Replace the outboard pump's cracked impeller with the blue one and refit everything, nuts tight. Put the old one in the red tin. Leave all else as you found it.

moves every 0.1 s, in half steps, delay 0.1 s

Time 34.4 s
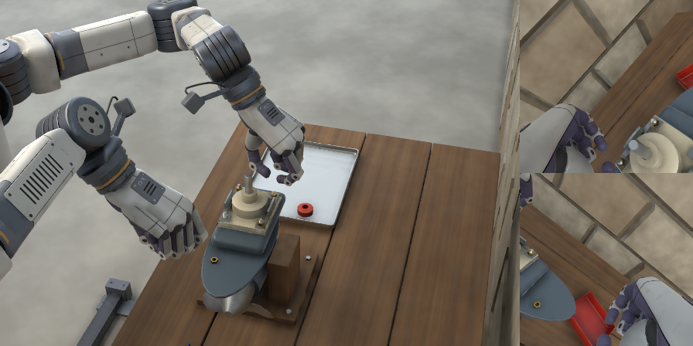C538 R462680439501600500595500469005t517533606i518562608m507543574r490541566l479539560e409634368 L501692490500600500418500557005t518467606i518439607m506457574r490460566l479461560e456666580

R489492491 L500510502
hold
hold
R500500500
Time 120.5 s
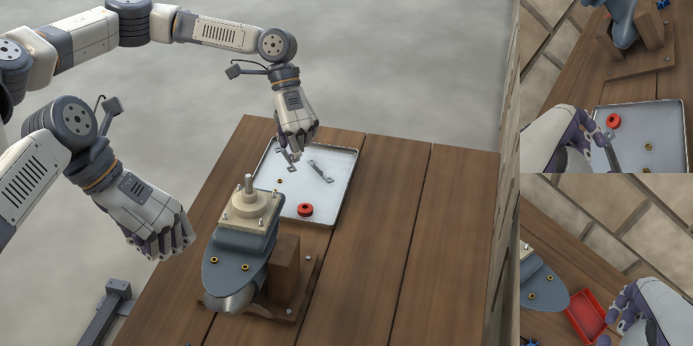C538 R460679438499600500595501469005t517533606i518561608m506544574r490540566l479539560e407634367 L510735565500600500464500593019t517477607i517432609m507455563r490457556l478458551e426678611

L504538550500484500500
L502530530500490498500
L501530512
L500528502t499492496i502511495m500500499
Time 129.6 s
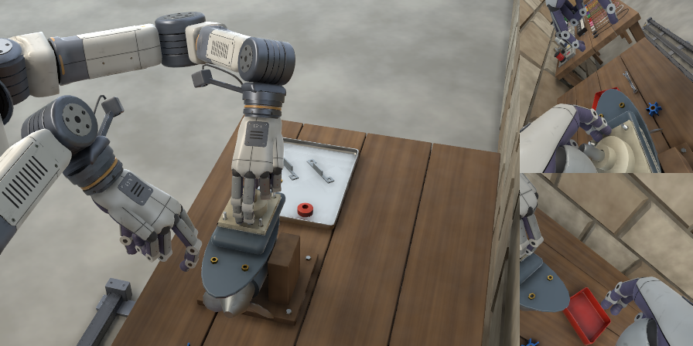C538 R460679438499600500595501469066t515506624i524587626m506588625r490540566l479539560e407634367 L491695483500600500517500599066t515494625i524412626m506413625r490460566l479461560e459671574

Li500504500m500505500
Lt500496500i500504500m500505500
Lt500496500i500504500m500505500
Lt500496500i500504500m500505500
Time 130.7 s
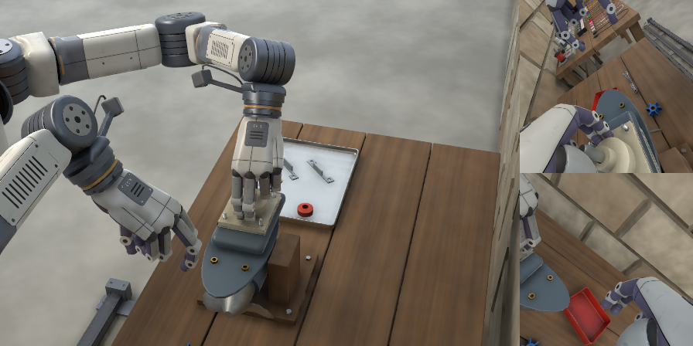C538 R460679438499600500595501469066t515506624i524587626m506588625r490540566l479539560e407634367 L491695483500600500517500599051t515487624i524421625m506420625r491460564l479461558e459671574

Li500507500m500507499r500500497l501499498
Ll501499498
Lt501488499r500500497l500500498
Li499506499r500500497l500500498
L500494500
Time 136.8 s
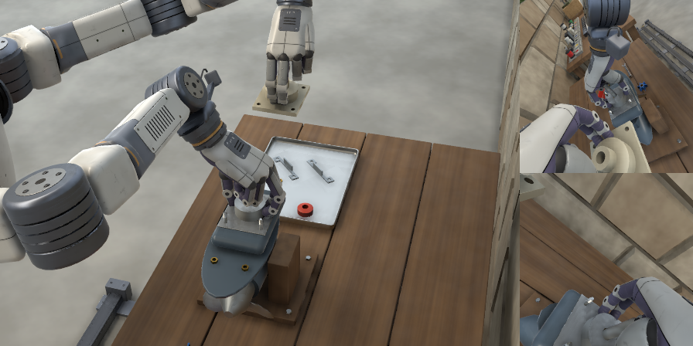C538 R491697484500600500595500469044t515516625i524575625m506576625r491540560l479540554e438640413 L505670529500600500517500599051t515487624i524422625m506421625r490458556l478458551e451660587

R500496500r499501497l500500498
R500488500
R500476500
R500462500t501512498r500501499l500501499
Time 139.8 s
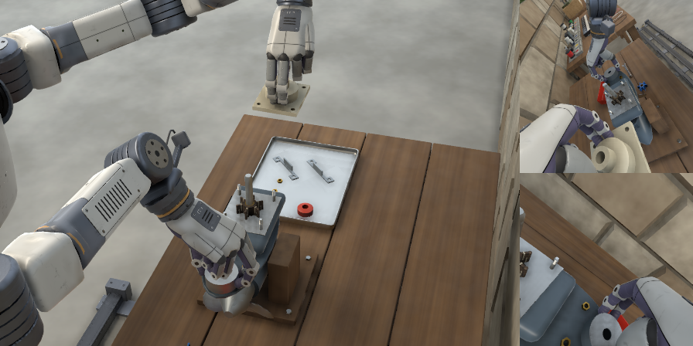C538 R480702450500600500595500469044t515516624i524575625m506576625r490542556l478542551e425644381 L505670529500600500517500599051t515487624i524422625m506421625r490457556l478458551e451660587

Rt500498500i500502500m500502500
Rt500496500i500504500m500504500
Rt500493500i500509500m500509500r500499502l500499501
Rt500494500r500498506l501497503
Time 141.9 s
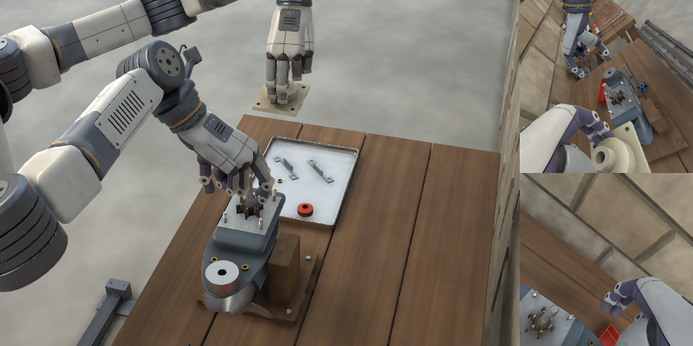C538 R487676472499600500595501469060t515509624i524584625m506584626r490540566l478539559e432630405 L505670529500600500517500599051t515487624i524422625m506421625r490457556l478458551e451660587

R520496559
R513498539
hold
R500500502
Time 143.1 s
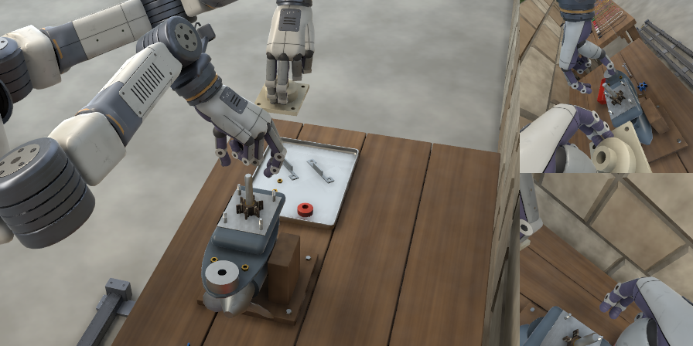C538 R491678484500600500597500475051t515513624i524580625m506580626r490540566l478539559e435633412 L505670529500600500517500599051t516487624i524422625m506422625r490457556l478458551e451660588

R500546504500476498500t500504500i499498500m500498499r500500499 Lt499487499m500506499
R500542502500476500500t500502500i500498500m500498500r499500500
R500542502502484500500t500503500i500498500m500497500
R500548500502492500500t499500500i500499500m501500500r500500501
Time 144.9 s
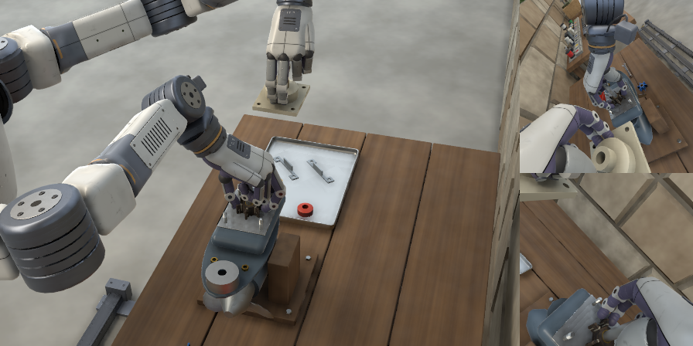C538 R491697484500600500600500494032t515523624i524570625m506570625r490540566l478539559e437642407 L505670529500600500517500599051t515487624i524422625m506421625r490457556l478458551e451660587

Rt500504500i500495500m500495500
Rt500504500i500495500m500495500
Rt500504500i500495500m500495500
Rt500505500i500495500m500495500
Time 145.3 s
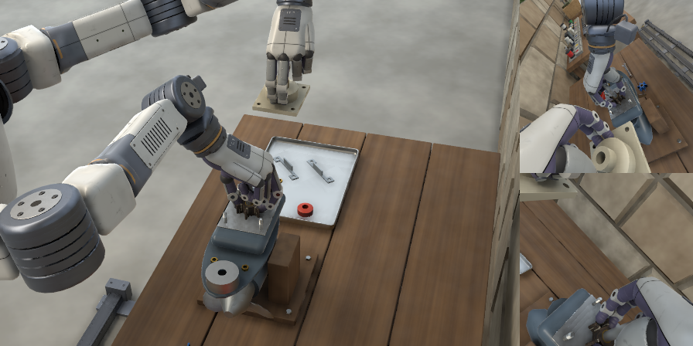C538 R491697484500600500600500494021t515527624i524564625m506564625r490540566l478539559e437642407 L505670529500600500517500599051t515487624i524422625m506421625r490457556l478458551e451660587

Rt499500500i500495500m500499500
Ri500495500
Ri500495500
Ri500495500
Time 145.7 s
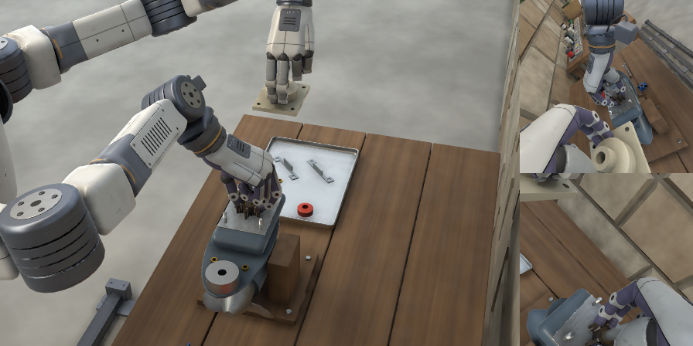C538 R491697484500600500600500494018t515527625i524557626m506563626r490540566l478539559e437642407 L505670529500600500517500599051t515487624i524422625m506421625r490457556l478458551e451660587

Ri500494500
Rt500504499i500499499m500499499
Rt501509498i499498498m500497498r500500499
Rt502513497i498497498m500495498r500500497l501500497
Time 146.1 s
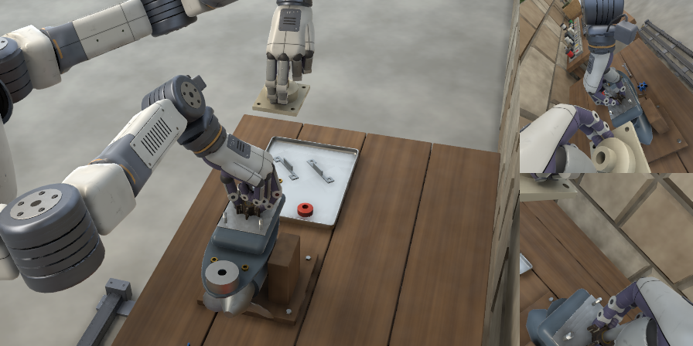C538 R491697484500600500600500494016t514528624i524555625m506562625r490540566l478539559e437642407 L505670529500600500517500599051t515487624i524422625m506421625r490457556l478458551e451660587

Rt502514497i498494498m500494498
Rt502512497r500500497
R500500500t501508498i499495498m500496498r500500497l501501498
Rr500500497l501501498
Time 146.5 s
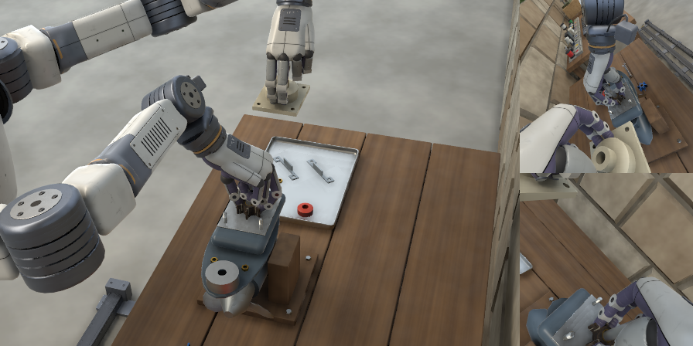C538 R491697484500600500600500494014t515529624i524555625m506562625r490540563l479540556e437642407 L505670529500600500517500599051t515487624i524422625m506421625r490457556l478458551e451660587

Rr500500497l500500498 Lt502487499i500505500
Rm500496499r500500497l500500498
hold
R500496500
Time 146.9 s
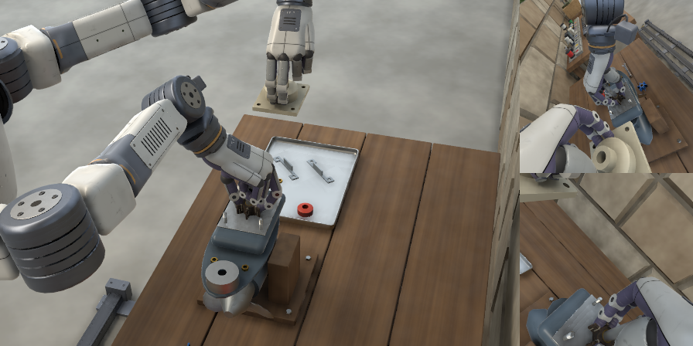C538 R491697484500600500600500494015t515529624i523555625m506562625r490540559l479540553e437642407 L505670529500600500517500599051t516487624i524421626m506421625r490457556l478458551e451660587

R500488500r500501498l500501498
R500476500
R500462500 Lt500488498i499506499
R500446500i499496499r499501499
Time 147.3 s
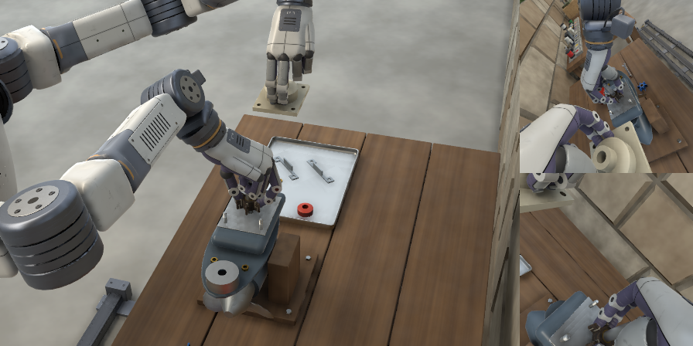C538 R491692484500600500600500494015t515529624i523555625m507562625r490541557l479541551e437640407 L505670529500600500517500599051t516487624i524421626m506421625r490457556l478458551e451660587

R500434500
R500428500
R500426500
R499448480500498500500
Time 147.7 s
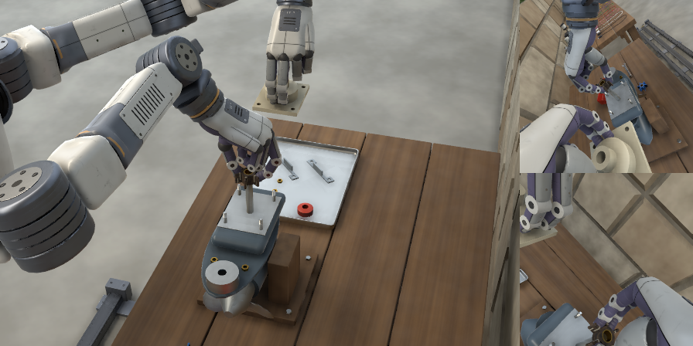C538 R491677484501600500600499494015t515529624i523556626m507562625r490542557l478541551e434633408 L505670529500600500517500599051t516487624i524422625m506421625r490457556l478458551e451660587

R500486444500496500500
R502512412500494500500
R503522398500492500500
R500522394500490500500
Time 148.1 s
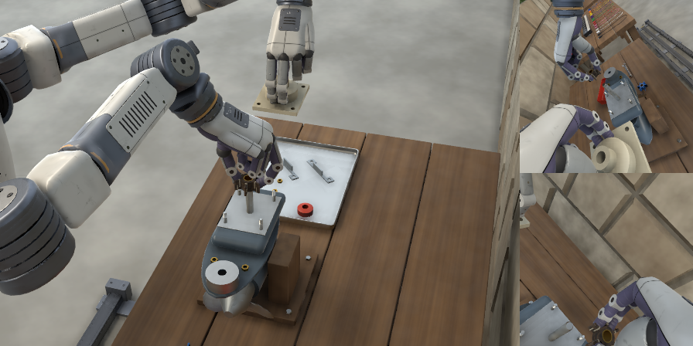C538 R492677468501600500600499498015t515529624i523556626m507562625r490542557l478541551e430635393 L505670528500600500517500599051t516487624i524422625m506421625r490457556l478458551e451660588

R501522396500490502500
R501522398500492502500
R501524396500492500500 Lt499488499
R501522396500492500500e445524432
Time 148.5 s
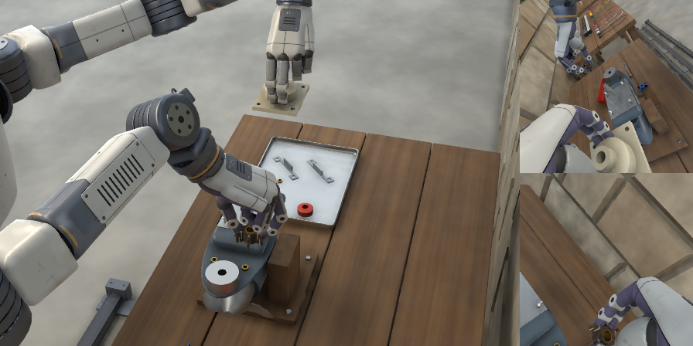C538 R492681448500600500600500504015t515529624i523556626m507562625r490542557l478541551e423640379 L505670529500600500517500599051t516487624i524422625m506421625r490457556l478458551e451660588

R500522394500492500500 Le500496500
R501526400500490500500r500501499
R501540406500490500500
R502560422498490500500
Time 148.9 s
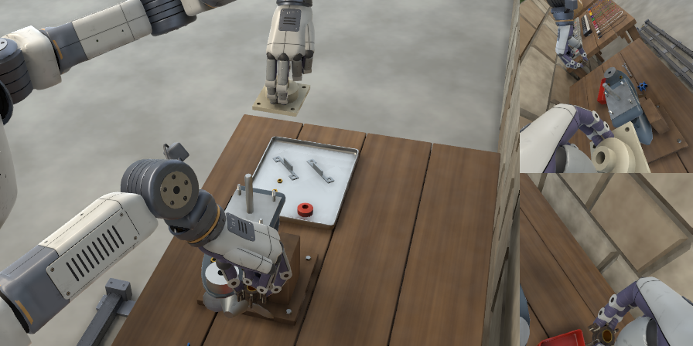C538 R492688423500600501599500512015t515529624i523556626m507562625r490542556l478541551e408649362 L505670529500600500517500599051t514487624i524422625m506421625r490457556l478458551e451660588

R502584450498490500500
R500600478500492500500l500501500
R500606494500492500500t500508498
R500606500500492500500
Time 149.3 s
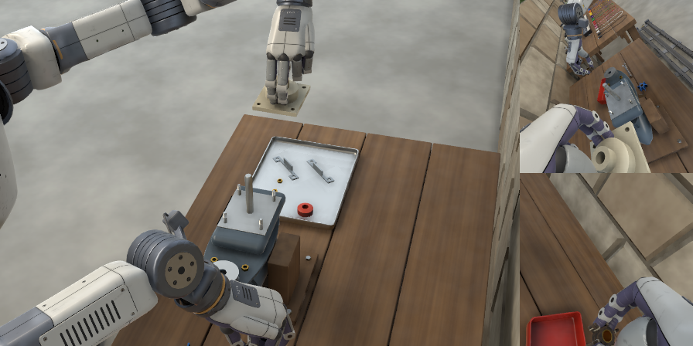C538 R493709416500600500598500519015t515529624i523556626m507562625r490542556l478542551e405659358 L505670529500600500517500599051t514487624i524422625m506421625r490457556l478458551e451660588

R500602500500492500500
R500590498500492500500e502532502
R500570500500494498500 Lt502487499
R500544500
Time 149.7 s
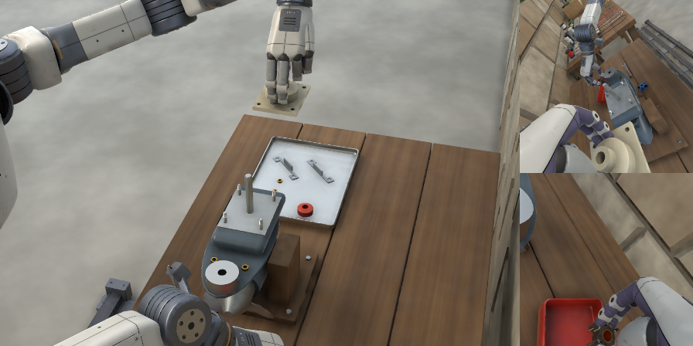C538 R493728416500600500597500525015t514529624i523555626m507562625r490542556l478542551e405667358 L505671528500600500517500599051t515487624i524422625m506421625r490457556l478458551e451660588

R498518500
R500504500500500500500
R500500500
hold
hold
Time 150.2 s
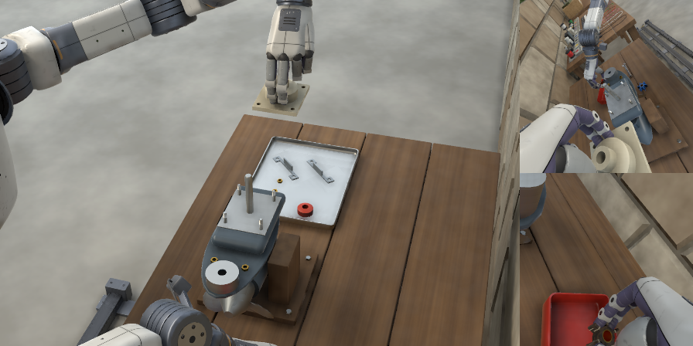C538 R493731416500600500597500525015t514529624i523555626m507562625r490542556l478542551e405668358 L505670529500600500517500599051t516487624i524422625m506421625r490457556l478458551e451660588

R498514500
R496530500
R496544498
R500550498
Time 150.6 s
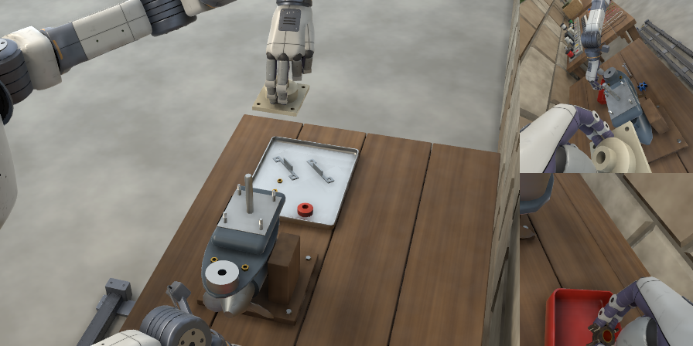C538 R492736416500600500597500525015t514529624i523555626m507562625r490542556l478542551e405670358 L505670529500600500517500599051t516487624i524422625m506421625r490457556l478458551e451660588

R500546500
R500534502
R500522502
R500512500
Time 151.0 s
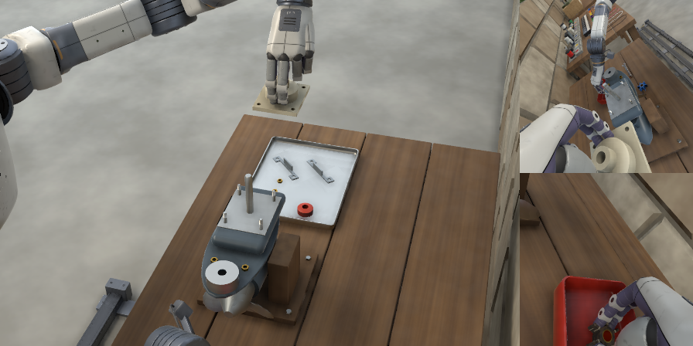C538 R492744416500600500597500525015t514529624i523555626m507562625r490542556l478542551e406674359 L505670529500600500517500599051t516487624i524422625m506421625r490457556l478458551e451660588

R500508500
R500506500
hold
hold
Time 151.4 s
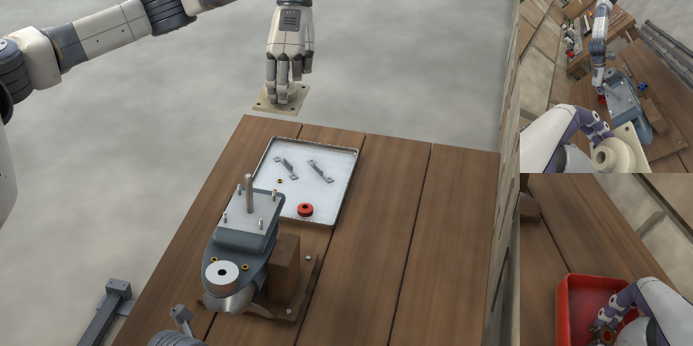C538 R492746416500600500597500525015t514529624i523555626m507562625r490542556l478542551e406675359 L505670529500600500517500599051t516487624i524422625m506421625r490457556l478458551e451660588

Rt502508498 Lt500488499
hold
hold
Rt500504499i500498499m500498499
Rt499500500i500499500m500501500
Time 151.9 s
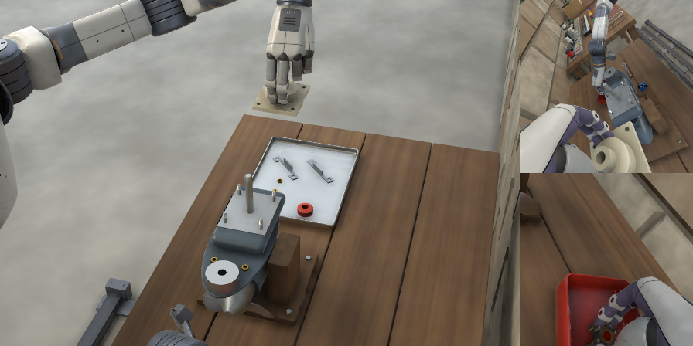C538 R492746416500600500597500525015t515529624i523556626m507562625r490542556l478542551e406675359 L505670529500600500517500599051t515487624i524422625m506421625r490457556l478458551e451660588

Rt499498500i500502500m500502500
Rt500496500i500504500m500504500
Rt500490500i501518500m500510500r500499502l500499501
Rt501492500i500516500m500508500r500499504l501498505
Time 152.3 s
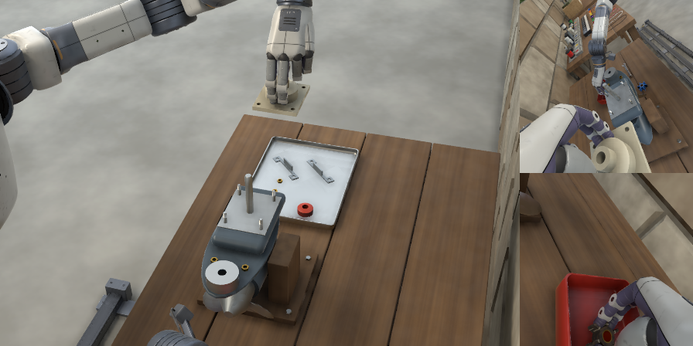C538 R492746416500600500597500525021t514526624i524558626m507565625r490542556l478542551e406675359 L505670529500600500517500599051t515487624i524422625m506421625r490457556l478458551e451660588

Rt501497500i500511500l500499503
Rr500499506l501499505
Rl500499504
Rr500499505
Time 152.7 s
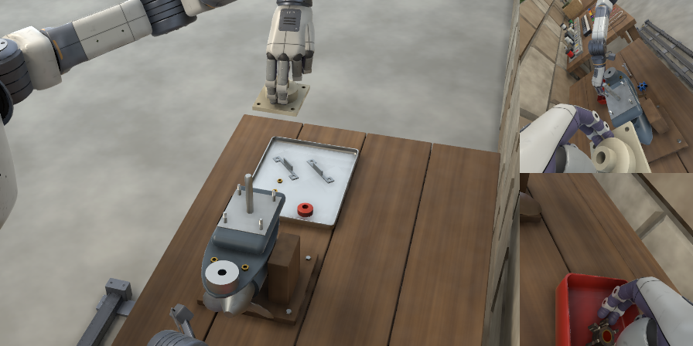C538 R492746416500600500597500525037t515520624i524572626m507572625r490541561l478540555e406675359 L505670529500600500517500599051t515487624i524422625m506421625r490457556l478458551e451660588

Rr500500502l500499502
Rr500500502
R500494500l501500501
R500484500
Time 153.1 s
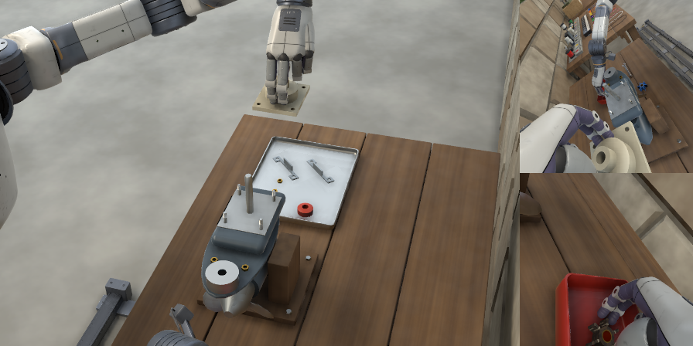C538 R492746416500600500597500525036t515521624i524572626m507572625r490540566l478539559e406675359 L505670529500600500517500599051t515487624i524422625m506421625r490457556l478458551e451660588

R500466500
R498448500
R500436500
R500434500
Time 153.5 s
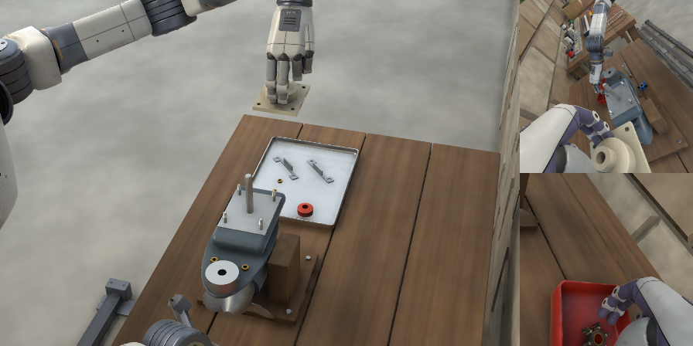C538 R492737416500600500597500525036t515521624i524572626m507572625r490540566l479539559e405670358 L505670529500600500517500599051t515487624i524422625m506421625r490457556l478458551e451660588

R490448501502506500500
R472476504504518498500e481484487
R458494507506528494500e475498486 Le502502498
R454498507508534493500
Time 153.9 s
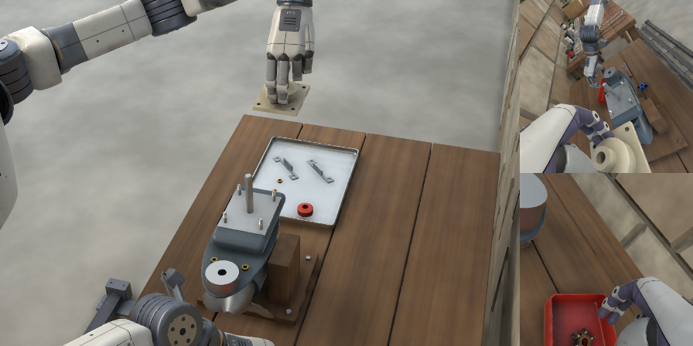C538 R488728416502600502599498516036t515521624i524572626m507572625r490540566l479539559e401667355 L505671529500600500517500599051t515487624i524422625m506421625r490457556l478458551e451660587

R453500511508536493500
R455502515506536494500
R457502521508536493500
R462500523508538493500
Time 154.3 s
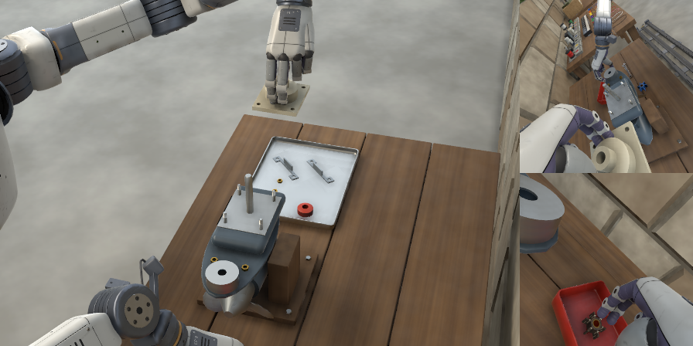C538 R478728419509599506599492489036t515521624i524572626m507572625r490540566l479539559e398671354 L505670528500600500517500599051t515487624i524422625m506421625r490457556l478458551e451660587

R466502527508538493500
R470502530508536493500
R472502534508536495500
R475502538506536496500
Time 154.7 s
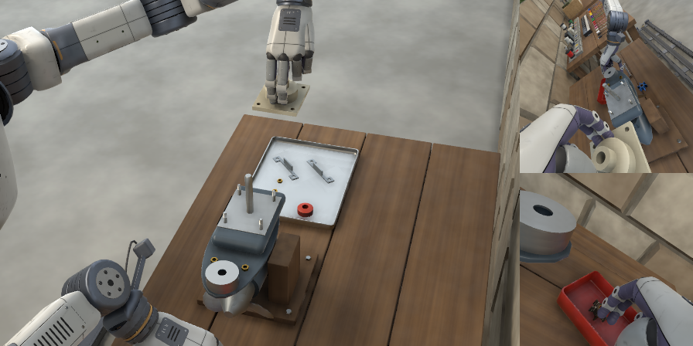C538 R471728425516598508591488461036t515521624i524572626m507572625r490540566l479539559e404675357 L505670529500600500517500599051t515487624i524422625m506421625r490457556l478458551e451660587

R477502540506536494500
R481502543508536493500
R483502547508536493500e564510558
R486502551506536494500e571496565
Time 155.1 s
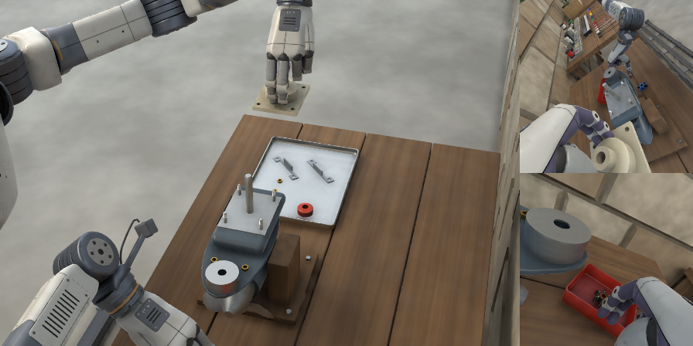C538 R467728434523597508577487437036t515521624i524572626m507572625r490540566l479539559e416679368 L505670529500600500517500599051t515487624i524422625m506421625r490457556l478458551e451660587

R490502551506536496500e569488569
R489504549508534495500e559494572
R491502541506530496500e547496563
R492502533504524496500e538488551
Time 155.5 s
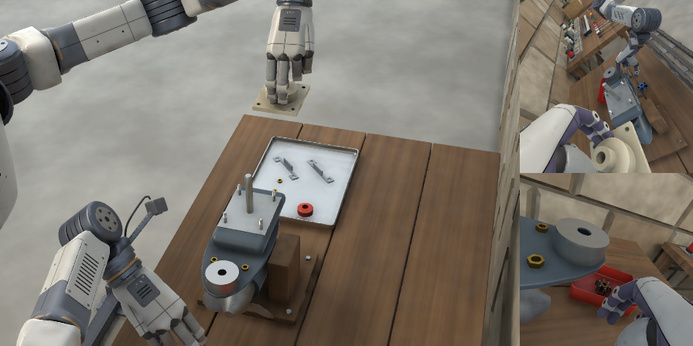C538 R464729445529595506557488419036t515521624i524572626m507572625r490540566l479539559e429678382 L505670529500600500517500599051t515487624i524422625m506421625r490457556l478458551e451660588

R495508520502516496500e527484536
R499518508e511494515
R500518502e504496504
R500510500
